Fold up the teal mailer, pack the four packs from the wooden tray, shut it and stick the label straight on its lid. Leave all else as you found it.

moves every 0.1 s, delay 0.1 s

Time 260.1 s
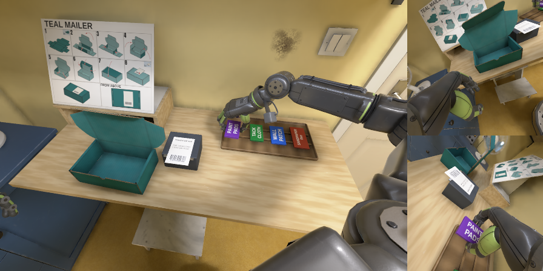C546 R526612368503599514402500520045t515517624i524577625m506577625r490542557l478542552e606559313 L390603284518598501504500400030t514475624i524431626m506431625r490460566l478461559e375550184 E474546

R478488453499503500500
R475489455e498496503
R470491459500502501500e491499510
R464493463500503501500e481502520
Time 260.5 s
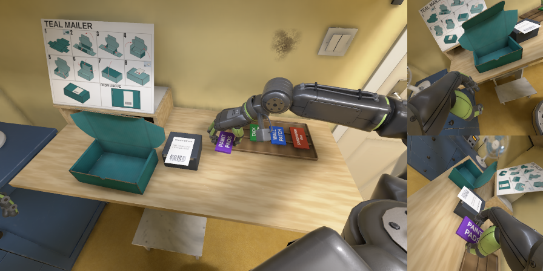C546 R516607348504599514403501524045t515517624i523577625m506577625r490542556l478542551e608557311 L390603284518598501504500400030t514475624i524431626m506431625r490460566l478461559e375550184 E474546

R459496468499502500500e470507529
R456497474499501500500e462509533
R453499481499501500500t499517496r500501500
R451500486
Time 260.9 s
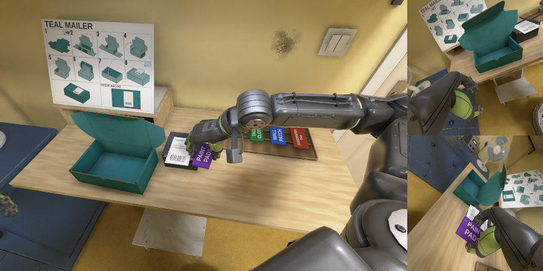C546 R499605334504599514404500527045t515517624i523577625m506577625r490542556l478542551e596559322 L390603284518598501504500400030t514475624i524431626m506431625r490460566l478461559e375550184 E474546

R450500491500501500500
R450501495
R449502499500501501500
R450502502e448502512
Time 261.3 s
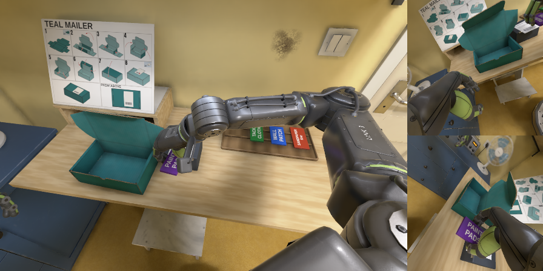C546 R476606329505599513404501528045t514517624i523577625m506577625r490543556l478542551e572564334 L391603284518598501504500400030t514475624i524431626m506431625r490460566l478461559e376550184 E474546

R451503506
R451504510
R453510511
R456517512
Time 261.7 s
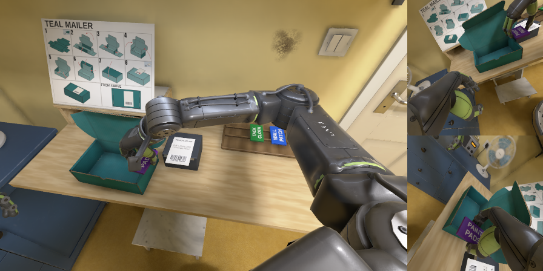C546 R454608332505599513404501529045t514517624i523577625m506577625r490543556l478542551e549565337 L391603284518598501504500400030t514475624i524431626m506431625r490460566l478461559e376550184 E474546

R464527512
R472535512
R483538510t502517497
R492535508e491516494
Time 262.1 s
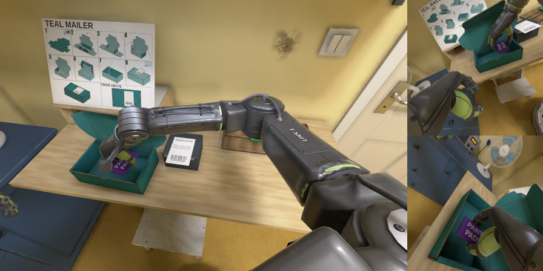C546 R437619337505599512404501529045t514517624i523577625m506577625r490543556l478542551e534571335 L391603284518598501504500400030t514475624i524431626m506431625r490460566l478461559e376550184 E474546

R499528506
R501519504
R502509501
hold
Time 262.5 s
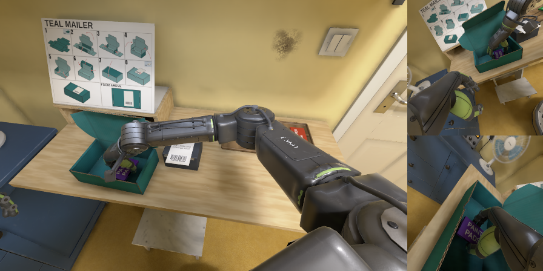C546 R434632340504599513404501529045t515517624i523577625m506576625r490543556l478542551e531577332 L391603284518598501504500400030t514475624i524431626m506431625r490460566l478461559e376550184 E474546

hold
R501499500500501500500
hold
hold
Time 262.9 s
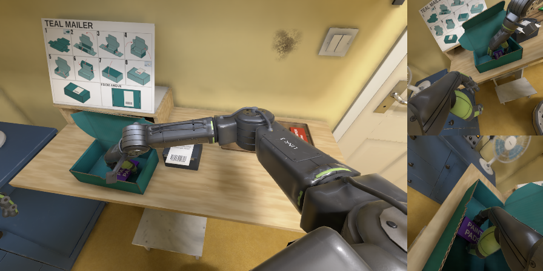C546 R434633340504599513404500529045t515517624i523577625m506576625r490543556l478542551e531577332 L391603284518598501504500400030t514475624i524431626m506431625r490460566l478461559e376550184 E474546

hold
hold
R502499500
R503498499
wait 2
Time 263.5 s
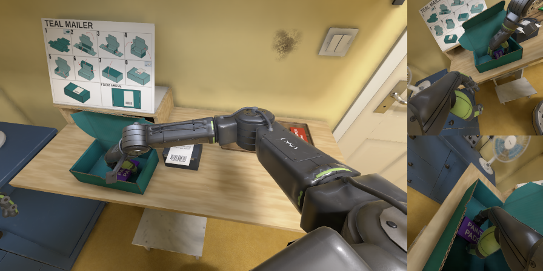C546 R434633339504599513404500530045t515517624i523577625m506576625r490543556l478542551e531577332 L391603284518598501504500400030t514475624i524431626m506431625r490460566l478461559e376550184 E474546

hold
R501501500
R501502500
R501502499
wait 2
